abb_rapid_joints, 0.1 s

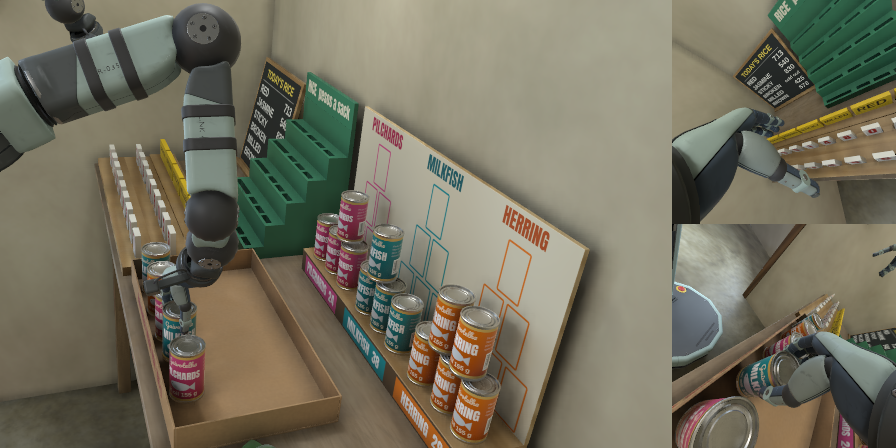R joints 121 26 -49 124 -63 -15 -114, 288 -332 94, 0 0 -100, 34 94 0, 45, tips 13 11 105, 18 68 105, 3 69 105, -10 64 103. L joints 144 29 42 110 48 -2 -15, 539 176 307, 0 0 -100, -100 0 0, 81, tips 13 10 103, 18 -89 104, 3 -89 105, -11 -90 102. Torso joints 778. Base. Camera -260 -990 669, 75 52 -42, 61 -79 11
T_ROB_R: MoveAbsJ [120.8,25.8,-48.6,123.6,-63.2,-14.9,-113.6], vmax, fine, tool0;
T_ROB_R: g_MoveTo 45.5;
T_ROB_R: Set_thumb [13.0,10.6,104.5];
T_ROB_R: Set_index [17.6,68.3,105.3];
T_ROB_R: Set_middle [3.0,69.1,105.2];
T_ROB_R: Set_ring [-10.4,63.7,102.6];
T_ROB_L: MoveAbsJ [144.1,29.0,41.6,109.9,47.9,-1.7,-15.0], vmax, fine, tool0;
T_ROB_L: g_MoveTo 80.6;
T_ROB_L: Set_thumb [12.6,10.3,103.3];
T_ROB_L: Set_index [17.7,-89.0,104.3];
T_ROB_L: Set_middle [3.4,-89.5,105.3];
T_ROB_L: Set_ring [-10.6,-90.1,102.1];
Set_torso [778.0];
Set_base [0.0,0.0,0.0];

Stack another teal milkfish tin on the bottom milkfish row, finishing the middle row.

T_ROB_R: MoveAbsJ [129.5,22.6,-55.0,126.6,-64.5,-19.3,-108.3], vmax, fine, tool0;
T_ROB_R: g_MoveTo 30.6;
T_ROB_R: Set_thumb [13.8,33.9,99.7];
T_ROB_R: Set_index [17.0,54.4,103.6];
T_ROB_R: Set_middle [3.4,59.3,103.3];
T_ROB_R: Set_ring [-10.3,60.1,101.5];
T_ROB_L: MoveAbsJ [144.1,29.1,41.6,110.0,47.9,-1.6,-14.9], vmax, fine, tool0;
Set_base [0.1,0.1,0.0];
